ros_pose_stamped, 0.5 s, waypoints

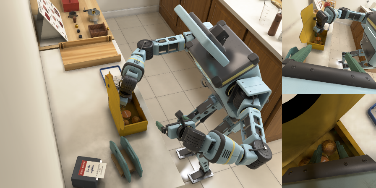R 638 -52 38, 23 -12 -97, -44 -90 0, 43. L 507 293 286, 1 -87 -50, -100 0 -1, 110. Base. Camera 962 981 1283, -28 -63 -72, -94 34 6
right_pose: {position: {x: 0.6376, y: -0.0521, z: 0.0380}, orientation: {x: 0.967, y: -0.221, z: 0.126, w: 0.031}}
right_gripper: {position: 0.0433}
left_pose: {position: {x: 0.5070, y: 0.2930, z: 0.2856}, orientation: {x: 0.610, y: -0.614, z: 0.357, w: 0.351}}
left_gripper: {position: 0.1100}
base: {forward: 0.0000, left: 0.0000, turn_left: 0.000}

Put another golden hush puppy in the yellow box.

right_pose: {position: {x: 0.6377, y: -0.0520, z: 0.0258}, orientation: {x: 0.967, y: -0.222, z: 0.125, w: 0.027}}
right_gripper: {position: 0.0583}
left_pose: {position: {x: 0.5067, y: 0.2931, z: 0.2858}, orientation: {x: 0.610, y: -0.614, z: 0.357, w: 0.351}}
base: {forward: 0.0001, left: 0.0001, turn_left: 0.000}
